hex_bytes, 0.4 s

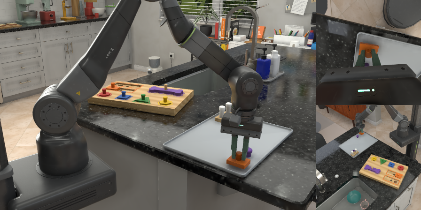R 238 489 877, 0 100 0, -93 0 38, 18. Base. Camera 531, 0 35 94, 100 1 0

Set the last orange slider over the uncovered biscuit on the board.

801800739800800800FFB800800800
